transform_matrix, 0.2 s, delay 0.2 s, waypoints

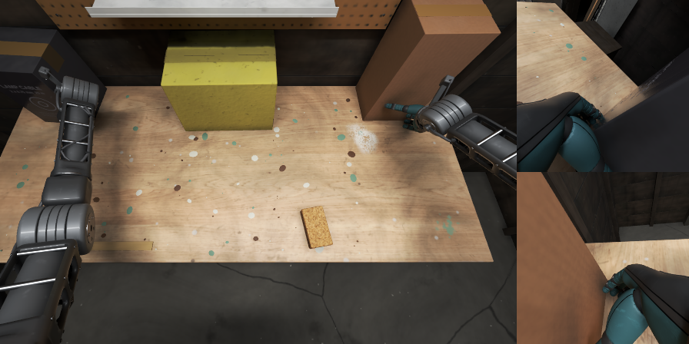R 674 -455 66, 65 37 -66, -2 -86 -50, 96, tips 17 -9 123, 21 102 125, 4 106 125, -13 107 122. L 703 594 68, 75 37 -54, 64 -59 49, 96, tips 16 12 123, 22 -105 125, 4 -106 126, -13 -107 122. Base. Head 0 68. Camera 217 0 688, 38 0 -93, 0 -100 0
right matrix: 0.756 -0.023 0.654 0.674 -0.344 -0.864 0.368 -0.455 0.557 -0.503 -0.661 0.066; gripper: 0.096; thumb: 0.017 -0.009 0.123; index: 0.021 0.102 0.125; middle: 0.004 0.106 0.125; ring: -0.013 0.107 0.122
left matrix: 0.136 0.643 0.753 0.703 0.721 -0.586 0.370 0.594 0.680 0.493 -0.543 0.068; gripper: 0.096; thumb: 0.016 0.012 0.123; index: 0.022 -0.105 0.125; middle: 0.004 -0.106 0.126; ring: -0.013 -0.107 0.122
base: 0.000 0.000 0.000
head: -0.002 1.185

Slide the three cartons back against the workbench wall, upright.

right matrix: 0.754 -0.030 0.656 0.674 -0.350 -0.864 0.362 -0.456 0.556 -0.503 -0.662 0.066; thumb: 0.020 -0.008 0.123; index: 0.021 0.106 0.125; middle: 0.004 0.107 0.126
left matrix: 0.129 0.643 0.755 0.703 0.726 -0.580 0.370 0.595 0.676 0.500 -0.541 0.069; gripper: 0.085; thumb: 0.022 0.004 0.126; index: 0.021 -0.101 0.126; middle: 0.004 -0.106 0.125
base: 0.000 0.000 0.001
head: 0.001 1.186
